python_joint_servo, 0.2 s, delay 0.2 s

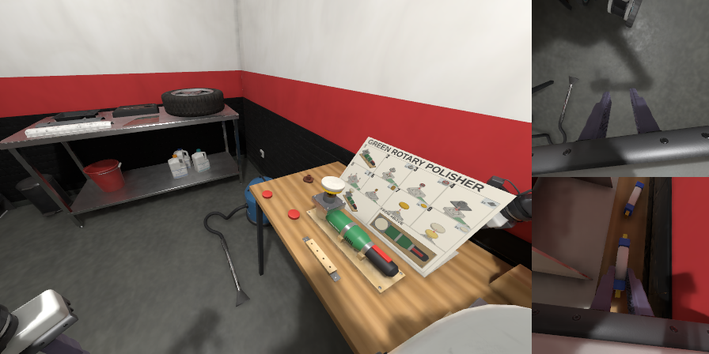R joints 72 103 -111 51 -24 48 -82, 271 -807 52, 56 -6 -83, 0 -100 7, 20. L joints 84 62 -89 129 -95 88 -83, 349 241 95, 0 0 -100, -51 86 0, 35. Torso joints 397. Base. Head -26 34. Camera 149 -38 544, 74 -36 -56, -43 -90 0
right.servo_j([1.259, 1.790, -1.935, 0.895, -0.412, 0.835, -1.427])
right.gripper.move(0.020)
left.servo_j([1.461, 1.090, -1.551, 2.244, -1.658, 1.543, -1.454])
left.gripper.move(0.035)
torso.move(0.397)
base.move(0.000, 0.000, 0.000)
head.move(-0.449, 0.600)

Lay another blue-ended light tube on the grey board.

right.servo_j([1.146, 2.003, -1.675, 1.046, -0.565, 0.951, -1.334])
right.gripper.move(0.009)
